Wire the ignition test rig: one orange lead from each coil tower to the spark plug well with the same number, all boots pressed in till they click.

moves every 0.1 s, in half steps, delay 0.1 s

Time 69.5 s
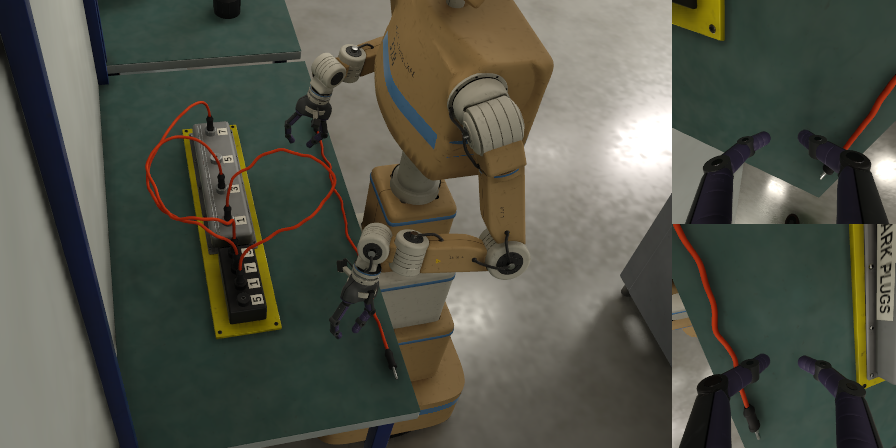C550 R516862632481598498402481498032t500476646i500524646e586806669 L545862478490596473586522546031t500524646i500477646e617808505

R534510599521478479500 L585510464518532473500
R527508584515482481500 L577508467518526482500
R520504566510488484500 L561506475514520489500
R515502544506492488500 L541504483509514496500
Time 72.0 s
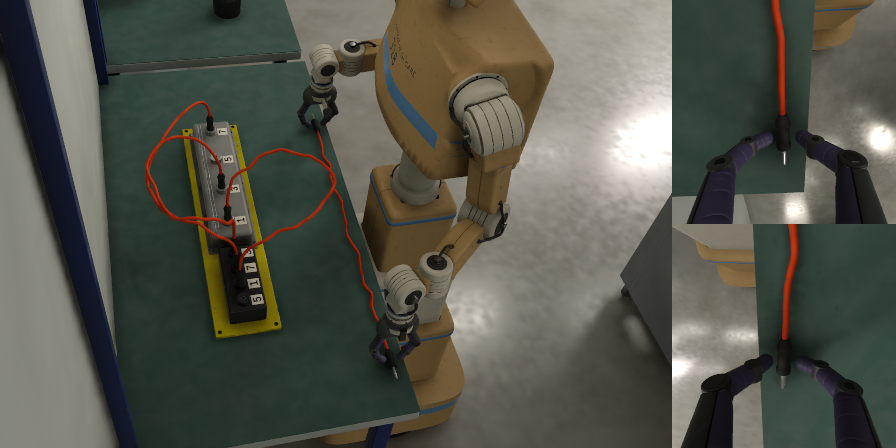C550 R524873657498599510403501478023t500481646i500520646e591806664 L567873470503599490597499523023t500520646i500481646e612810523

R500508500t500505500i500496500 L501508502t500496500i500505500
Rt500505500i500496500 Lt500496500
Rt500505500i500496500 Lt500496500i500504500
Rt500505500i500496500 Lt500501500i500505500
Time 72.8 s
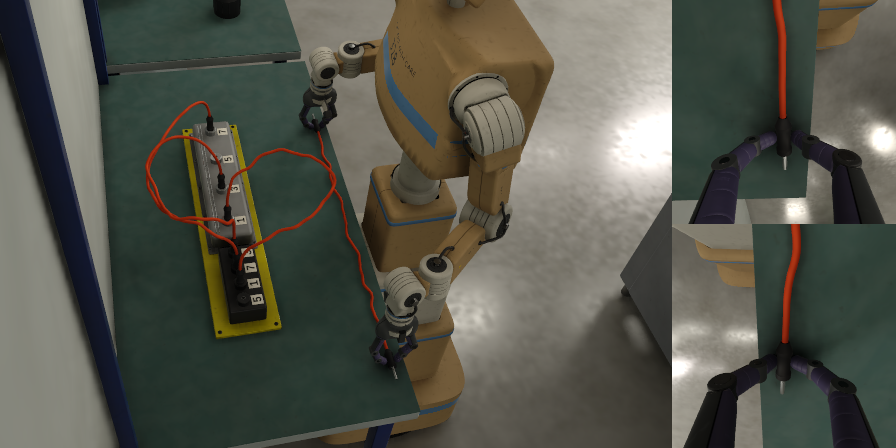C550 R525874657499599510403501478013t500485646i500514646e591806664 L567874470502599490597500523013t500514645i500484646e612810522

Rt500533480i500457470 Lt500469481
Lt500470482i500546468
Lt500472483i500545468
hold
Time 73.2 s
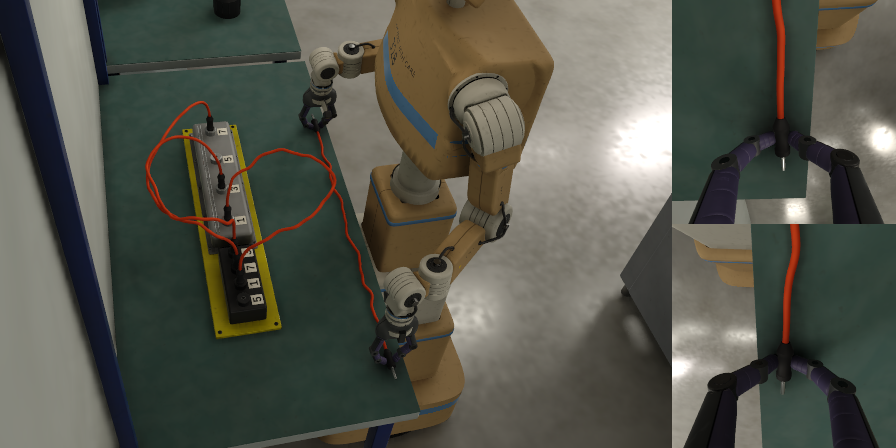C550 R525874657498599510403501478011t500486645i500514645e591806664 L567874470502599490597500523011t500512644i500484646e612810522

hold
Le490504494
hold
Le484504490
Le481504487
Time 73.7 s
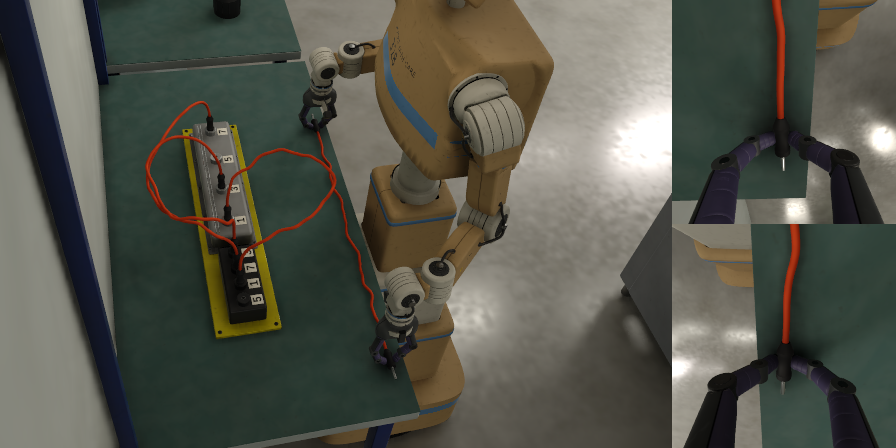C550 R525874657498599510403501478011t500486645i500514645e591806664 L567874470502599490597500523011t500512644i500484646e610810521

R500498500 L503500501
R500492500 L503492501e479502501
R500482500499500503500 L503482501498502501500e477502513
R502468495494498514500 L500470504492506511500t500472484i500546467e500496531
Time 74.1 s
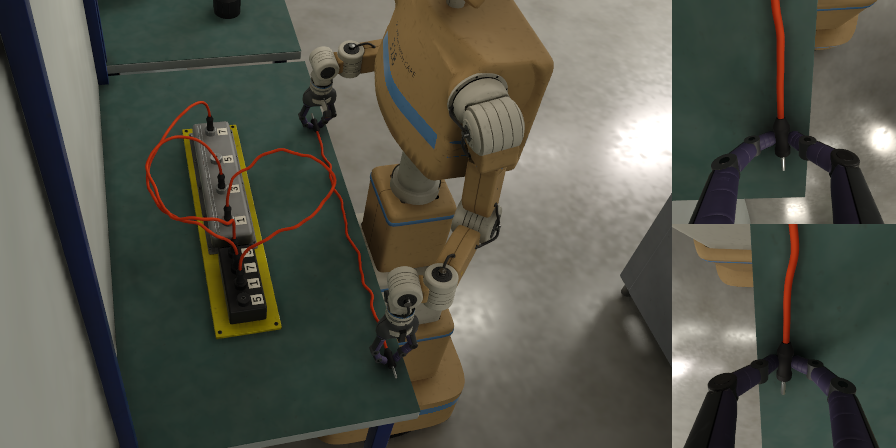C550 R524872657496599509403498477011t500487644i500515646e592806663 L567872470501599488598502522011t500512644i500484646e606811522

R500458491491496527500t500530482i500456468 L500460509485510520500e532490540
R496454491489496537500 L500456509478512528500e597476513
R489454490488496544500e569464460 L495456509475514536500e670450465
R479456488487498546500e556466473 L488462512481516543500e673428459
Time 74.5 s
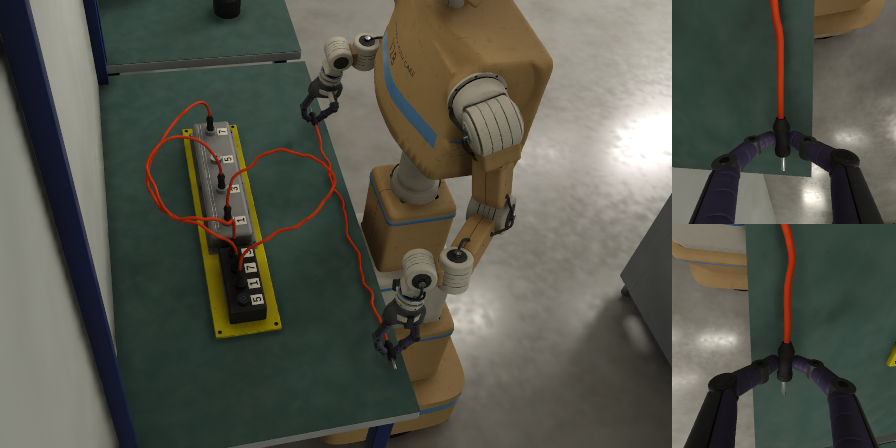C550 R522863654469595501407470476011t500488644i500515646e605800656 L565863471478594474596525511011t500512644i500484646e626806523

R466456485484500545500e542468500 L482464513484514545500e623428498
R456464479477504544500e527478514 L476466505486510549500e570448526
R451472472471506541500e514488520 L470472501491506551500e540466527
R450480466463506533500t500529483i500455467e500498527 L464478504504502549500
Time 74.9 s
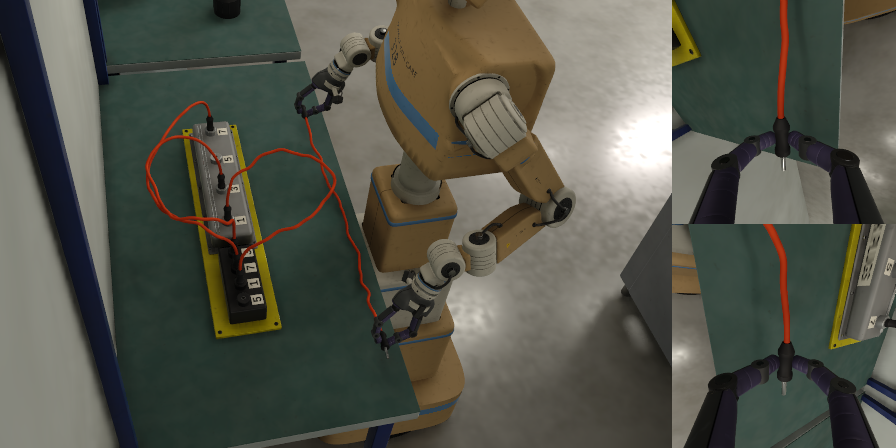C550 R512855649442581487420441487011t500488644i500515646e611795657 L559857473447579471582557503011t500512644i500484646e644795524

R451484463460504528500 L462482505514498549500
R453486463457504521500 L459486507523496547500
R456488464458504514500 L460486508529496542500
R460490468458504509500 L456486510536496538500
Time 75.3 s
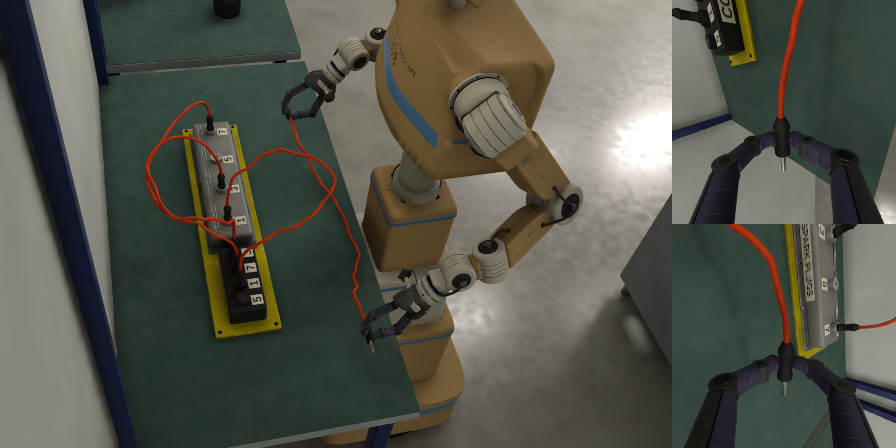C550 R503853641432567470429430506011t500488644i500515646e607798663 L551854474427565479563576514011t500512644i500484646e645794521

R462490472459502507500 L456486510538496533500i500546466
R463488473459502502500 L455486508543496528500
R465488477462502499500 L453484509543496526500
R467488478463502498500 L453482509544496521500e480514459
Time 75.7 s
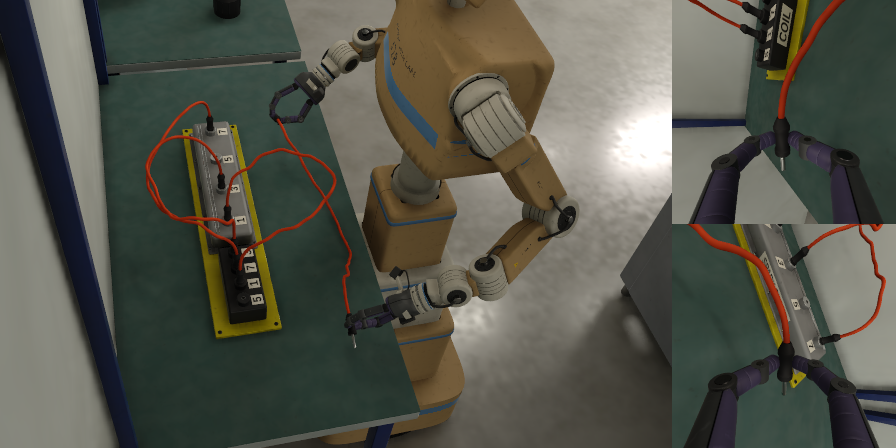C550 R496850635430554454430434528011t500488644i500515646e599801668 L541850477414551494545580540011t500512644i500484646e641797514

R465486479462500496500 L452482512547498519500e476516458
R465484479463500493500 L450480511548498517500
R464484480463502491500 L446480513549498514500
R462482476463502491500t500529484i500454466 L442480513548498512500
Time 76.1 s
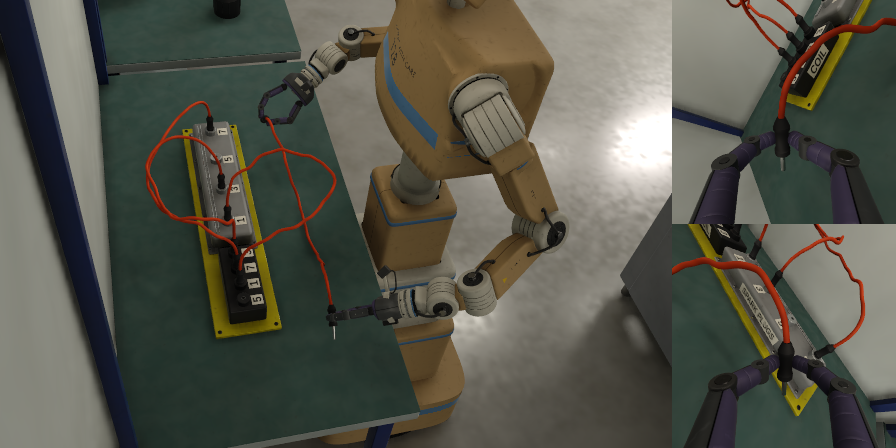C550 R487846630431541440428449547011t500488644i500515646e590805670 L528846480408538510534563570011t500512644i500484646e634801506

R461482474464502491500 L438482514547500511500
R457482472463502491500 L431484518549500510500
R452484465460502490500 L421486520548500508500
R447488454460504490500 L409488528548498508500t500473485i500547465
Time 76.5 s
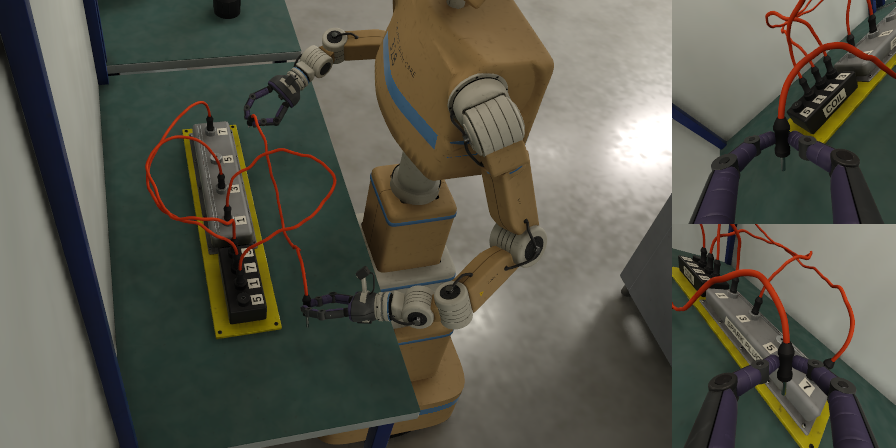C550 R479843624433529432426467559011t500488644i500515646e578808669 L515843483406528520530540587011t500512644i500484646e622806501

R443490445461506488500 L399492535546498509500
R444494445465508488500 L399498540541500507500
R447498446471508490500 L408500540535502503500
R458502454476508492500 L430502534529504501500
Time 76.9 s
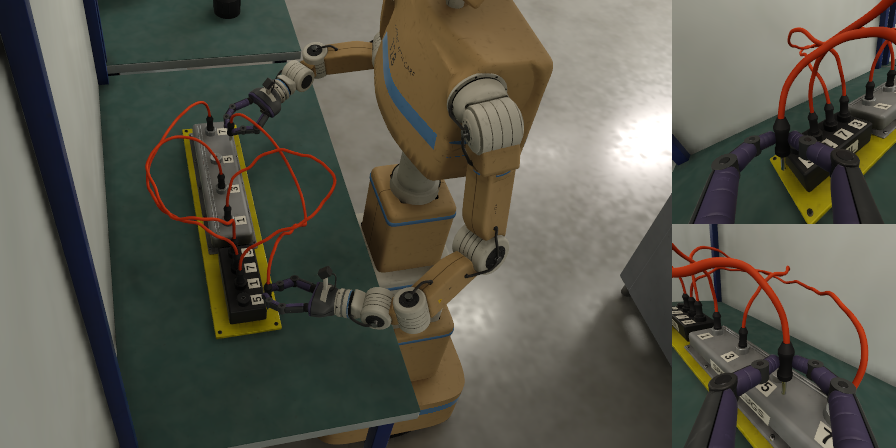C550 R466842612431516429428489568011t500488644i500515646e566811660 L493843491405516527529513595011t500512644i500484646e602810501

R467500465481506493500 L449500527522504500500
R480498476488504494500 L468498516515504499500
R488498488494502496500 L484498508508502498500
L495498503504502498500
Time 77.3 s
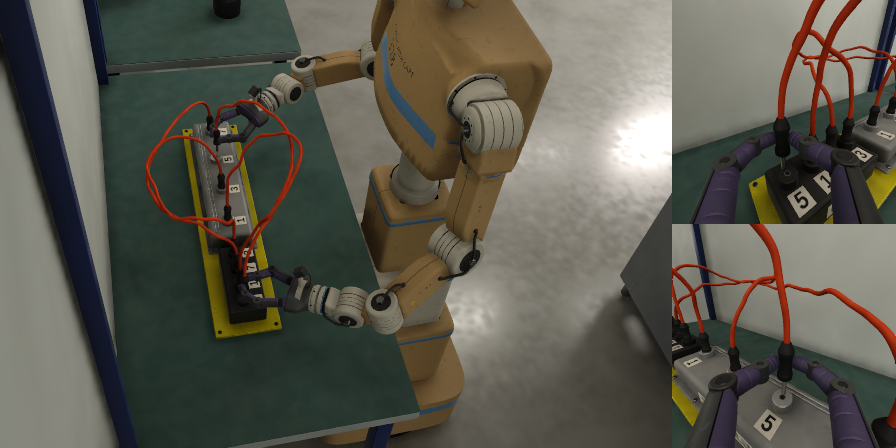C550 R460843606429512430430500571011t500488644i500515646e560812656 L485843495406512531531500595011t500512644i500484646e593810499

R500498500
R501498502
Rt500528485i500454465
hold
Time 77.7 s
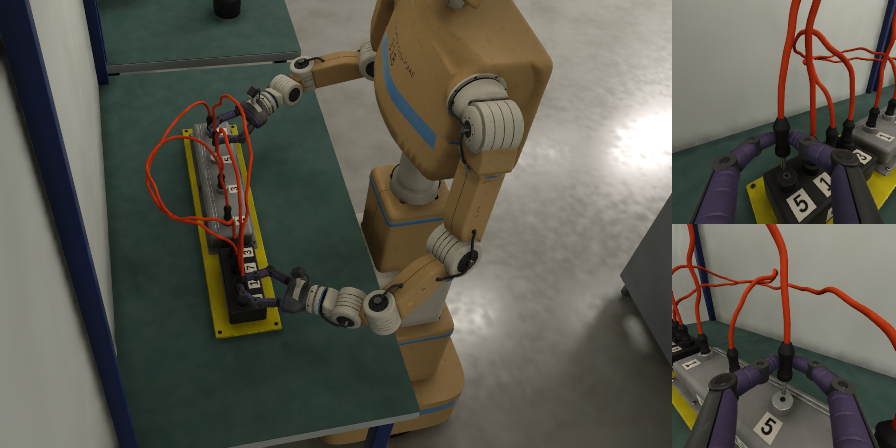C550 R460843606429512430430500571011t500488645i500515646e560812656 L485843495406512532532500595011t500512644i500484646e593810498

hold
hold
R504496503
hold
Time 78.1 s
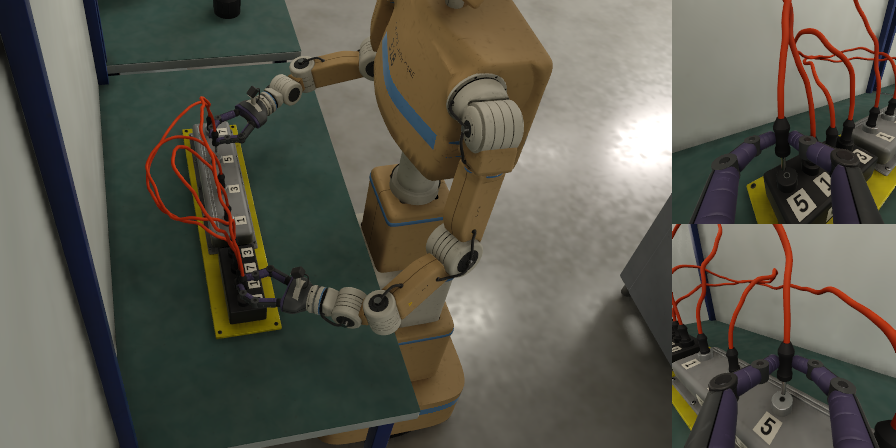C550 R460843606429512430430500571011t500488645i500515646e560812656 L485843495406512532532500595011t500512644i500484646e593810499

hold
hold
hold
hold
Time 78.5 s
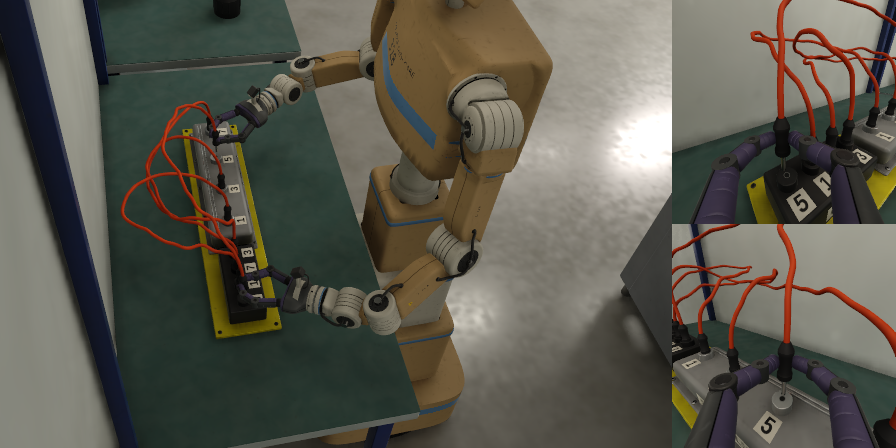C550 R460843606429512430430500571011t500488645i500515646e560812656 L485843495406512532532500595011t500512644i500484646e593810499

hold
hold
Lt500474486i500547464
hold
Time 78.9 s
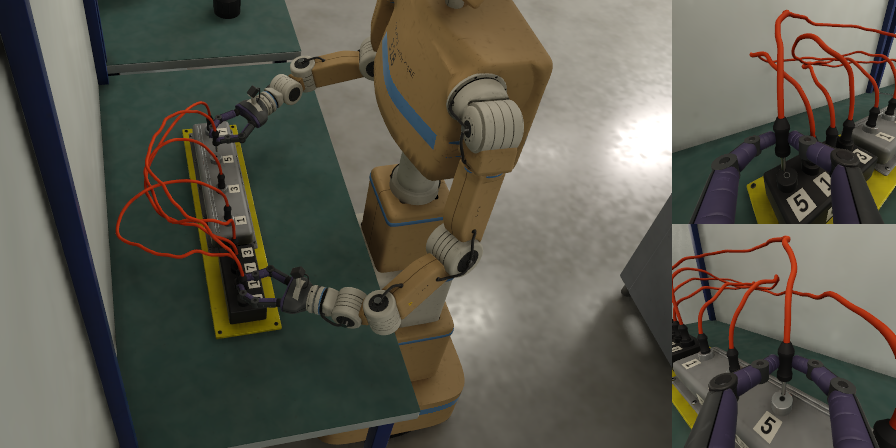C550 R460843606429512430430500571011t500488645i500515646e560812656 L485843495406512532532500595011t500512644i500485646e593810499

hold
hold
hold
Ri500454464
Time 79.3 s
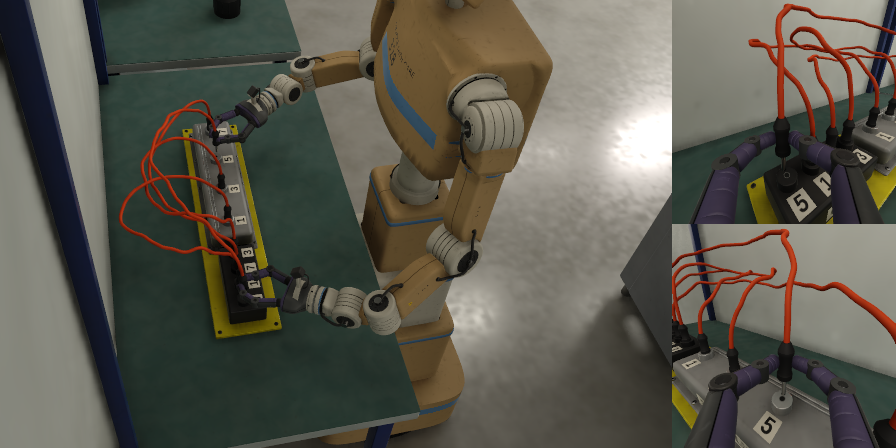C550 R460843606429512430430500571011t500488645i500515646e560812656 L485843495406512532532500595011t500512644i500485646e593810499

hold
hold
hold
hold
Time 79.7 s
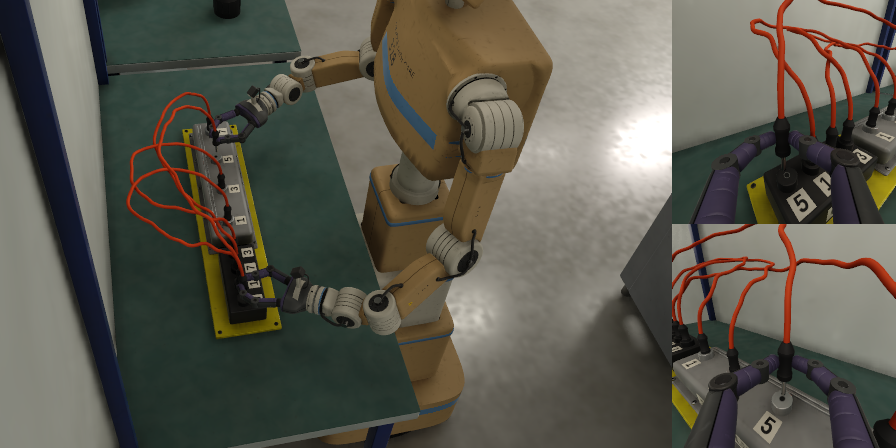C550 R460843606429512430430500571011t500487645i500515646e560812656 L485843495406512532532500595011t500512644i500485646e593810499

hold
hold
hold
hold
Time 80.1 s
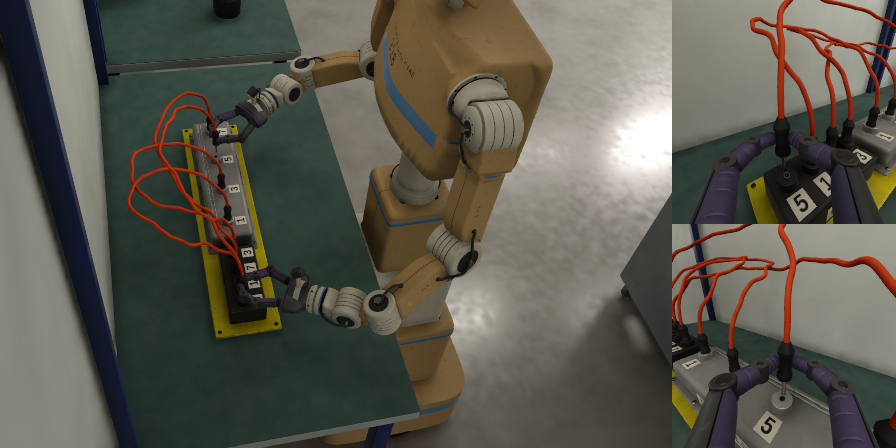C550 R460843606429512430430500571011t500487645i500515646e560812656 L485843495406512532532500595011t500512644i500485646e593810499

hold
hold
hold
hold
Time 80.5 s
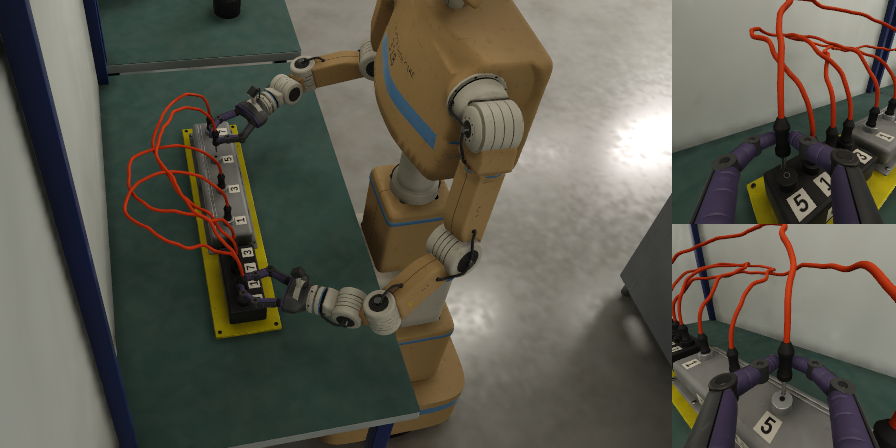C550 R460843606429512430430500571011t500487645i500515646e560812656 L485843495406512532532500595011t500512644i500485646e593810499

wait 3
Ri500454463
Li500547463
hold
R499502498 L502500504
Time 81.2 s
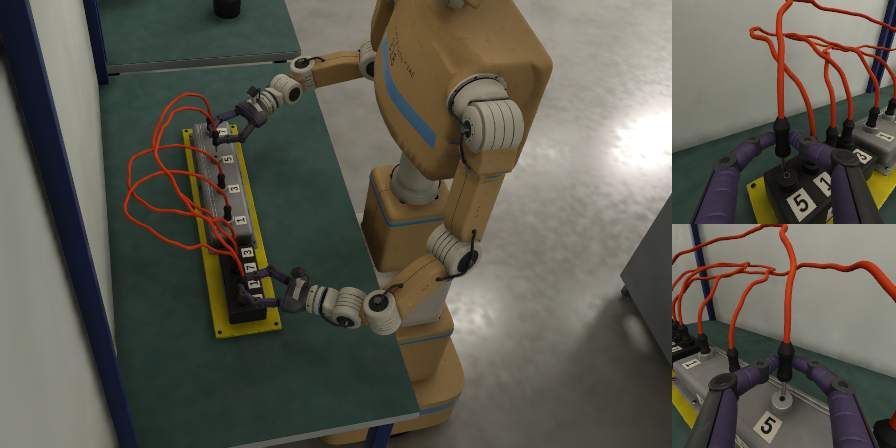C550 R460843606429512430430500571011t500487645i500515646e560812656 L485843495406512532532500595011t500512644i500485646e593810499

R498506496 L501504506
R498508496 L501506506
R501510497 L501508506
R502510499t500527485i500454462 L502508504
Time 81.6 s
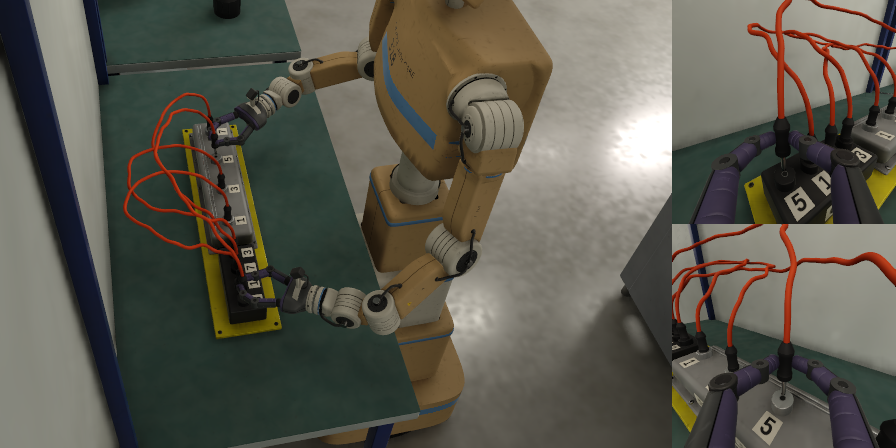C550 R460845605429512430430500571011t500487645i500515646e559811656 L484845496406512532532500595011t500512644i500485646e592810499

R503510501 L501510502
R503512501 L503512501
R503514501 L503514501
R501516502 L503516501
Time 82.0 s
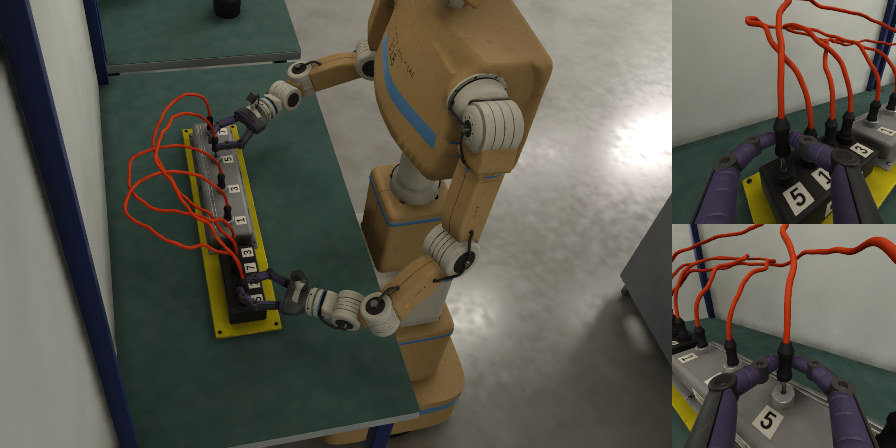C550 R460848605429512430430499571011t500487645i500515646e557811656 L484849496406512532532500595011t500512644i500485646e591809498

R501520502 L503520501
R503524501 L503524501
R503530501 L503528501
R503528501501500497500 L503526501
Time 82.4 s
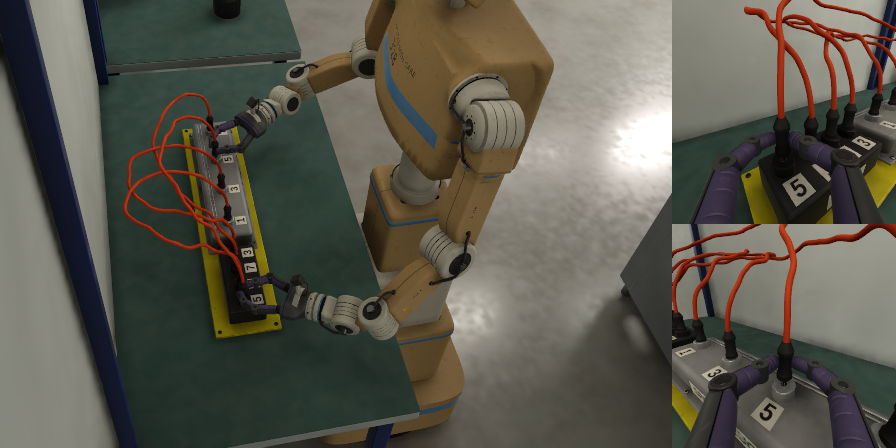C550 R460852605429510430430499571011t500487645i500515646e554811657 L485852496406511532532501595011t500512644i500485646e587808495

R503532501 L503530501
R500528500t500531481i500456469 L501526502
R503522501 L503522501
R503520501 Lt500470482i500545469
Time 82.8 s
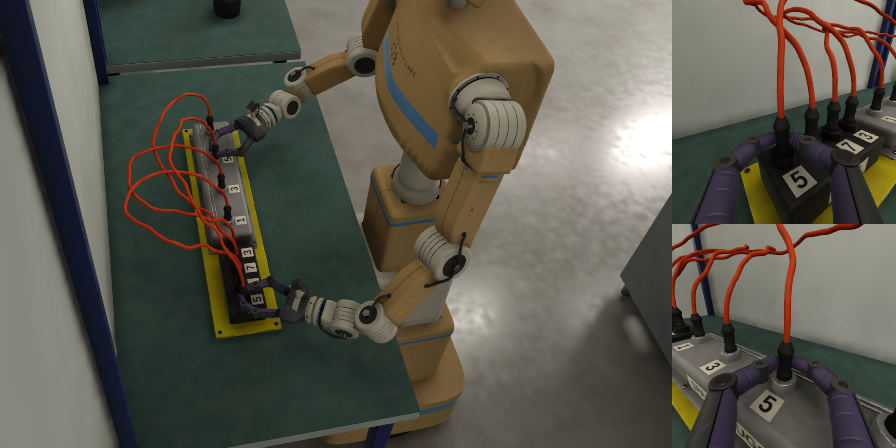C550 R460854605429510430430499571011t500488644i500515646e551810657 L485854496406510532532501595011t500512644i500485646e584807493

hold
R501512502 L501510502
R501502502 L501502502
R501496502 L501496502
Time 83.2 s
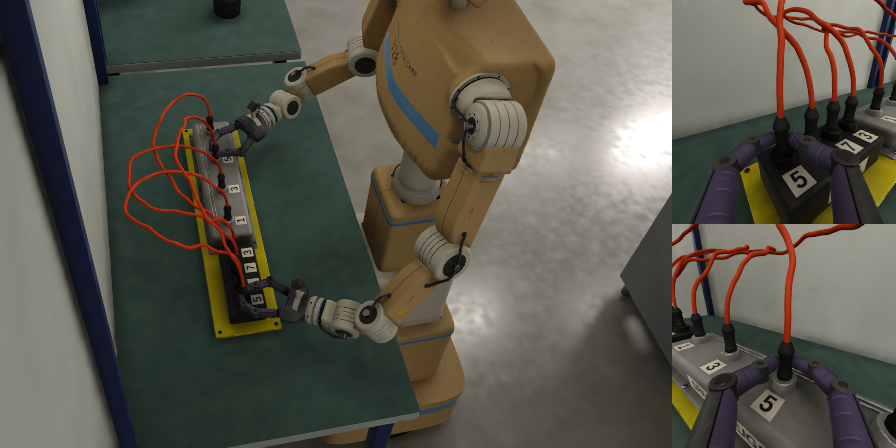C550 R460854605429512430430500571011t500488644i500515646e552810657 L485854496406512532532500595011t500512644i500484646e585808494

R501492502 L503492501
L503490501
hold
hold
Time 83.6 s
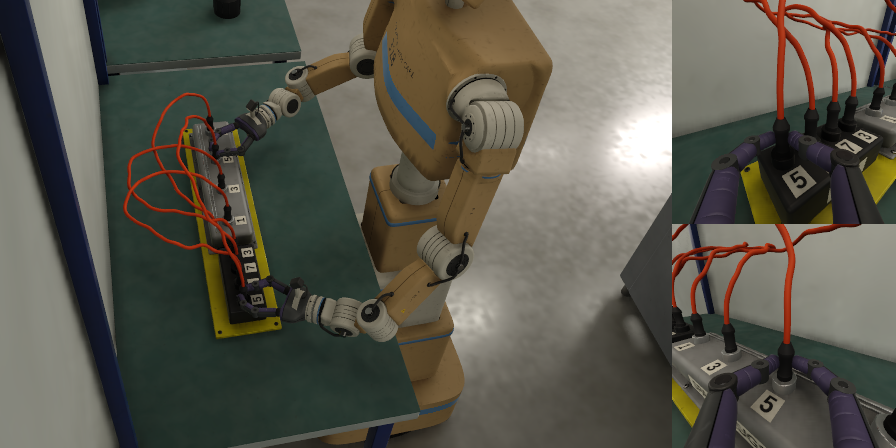C550 R460854605430513430430500571011t500488644i500515646e554811657 L485854496406513532532500595011t500512644i500484646e587808495

Rt500525486i500462477 Lt500476487i500539476
Rt500510496i500484494 Lt500490496i500517494
Rt500499500i500501500 Lt500501500i500499500
Rt500497500i500502500 Lt500503500i500497500
Rt500496500i500504500 Lt500504500i500496499
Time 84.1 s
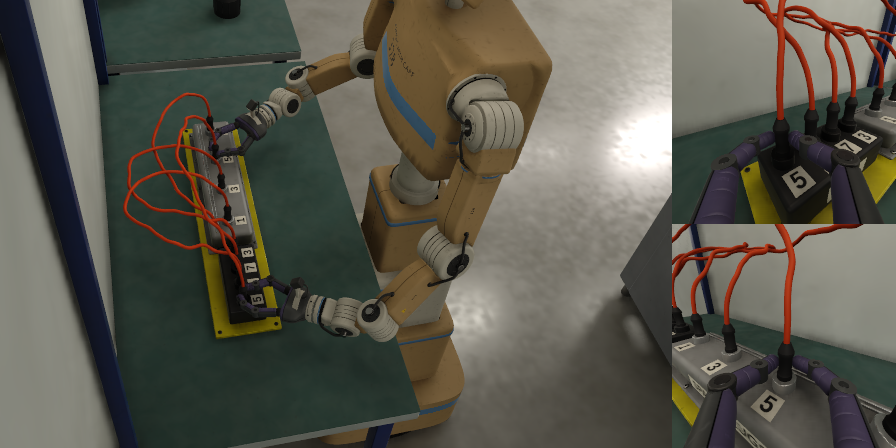C550 R460853605429512430430500571016t500485645i500517647e554811657 L485853496406512532532500595016t500514645i500482647e588808495

Rt500492500i500507499
R503498501t500491501i500506500 Lt500502500
Rt500494501 Lt500503500i500499500
Lt500504501
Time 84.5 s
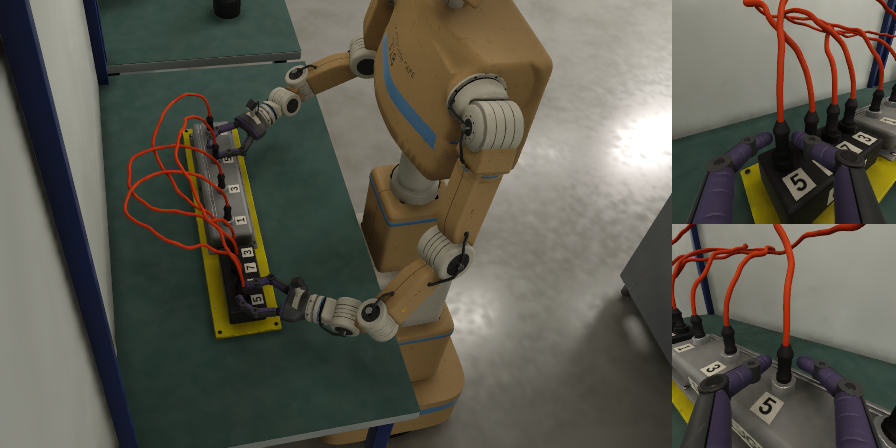C550 R460853605429512430430500571031t500476646i500524647e554811657 L485853496406512532532500595023t500518645i500479646e587808495

Lt500504501
hold
R507496505 L509496500
R515494513 L518492496
R527488525 L535488490
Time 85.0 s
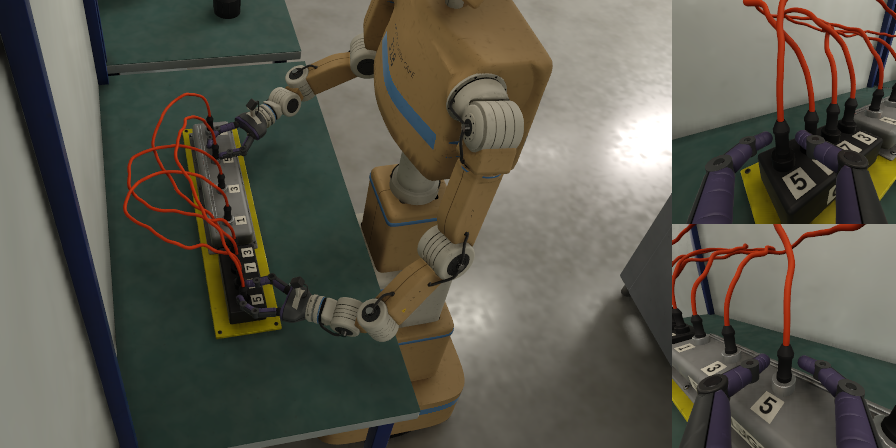C550 R461853606429512430430500571032t500476646i500524647e556811657 L486853496406512532532500595026t500521645i500479646e589809496

R536480538t500495500i500505500 L550482485t500506500i500494500
R546474553t500483500i500517500 L566474475t500518500i500482500
R552468566t500482500i500518500 L577466465t500521500i500479500
R554462576 L582462458t500515500
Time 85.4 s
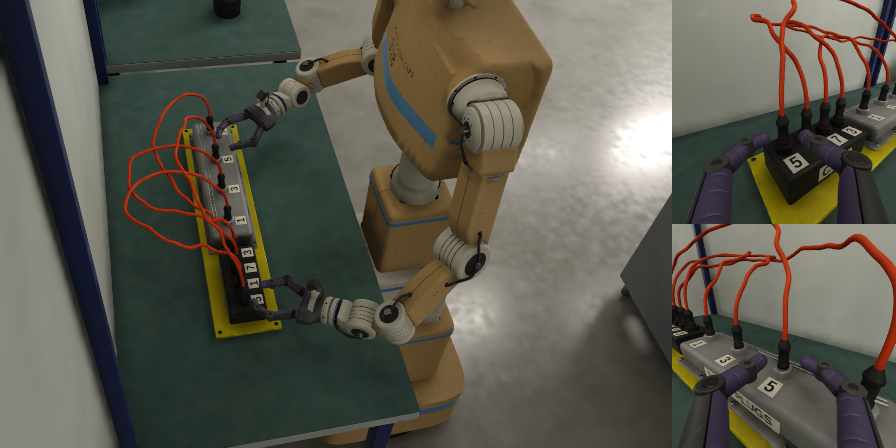C550 R470848617429513430430500571058t500462646i500536647e567811663 L499848490406513531532500595055t500537646i500465647e602809496

R551460578 L579460453
R543462570 L570464457501500502500
R535468559 L558468463
R524478542 L539478475
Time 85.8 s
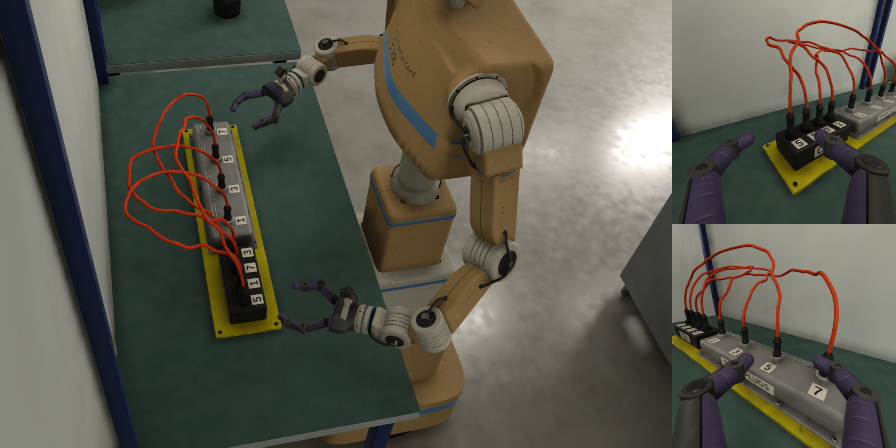C550 R479841630429513430430500571069t500457646i500542647e577808670 L513842482406513531531500595069t500543646i500457646e614806493

R516486528 L525484483
R507492514 L512492492
hold
hold
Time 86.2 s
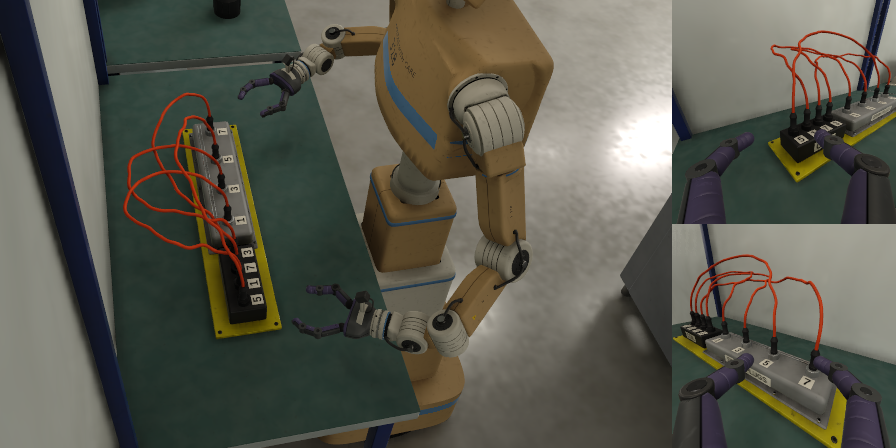C550 R481839635429513430430500571069t500457646i500542647e579807673 L517839479406512531532500595070t500543646i500457646e616805492

R502498499 L501496502
hold
hold
hold
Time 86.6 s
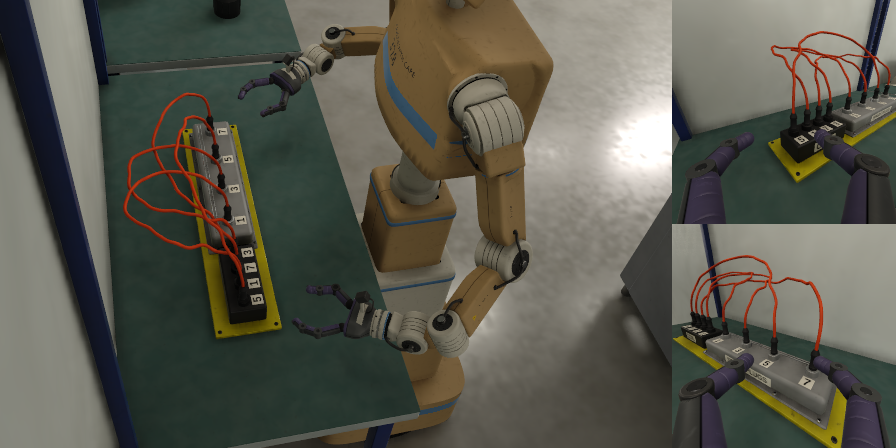C550 R481839635429512430430500571069t500457646i500542647e579807673 L517839479406512531532500595070t500543646i500457646e616805492

hold
hold
hold
hold
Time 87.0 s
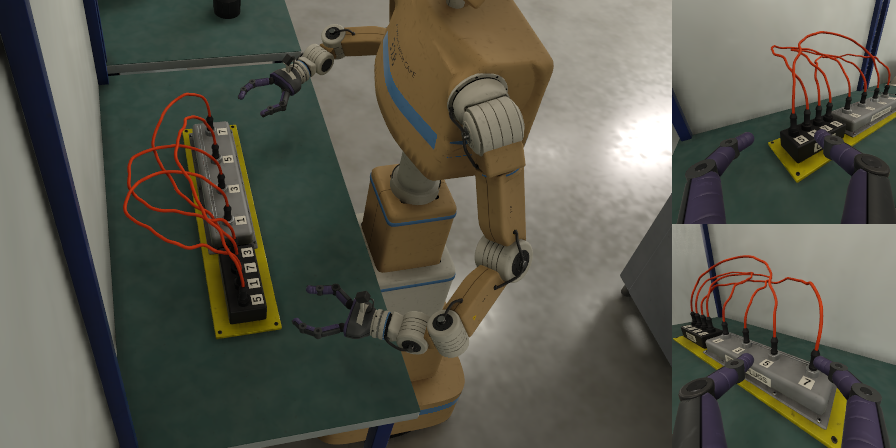C550 R481839635429512430430500571069t500457646i500542647e579807673 L517839479406512531532500595070t500543646i500457646e616805492

done
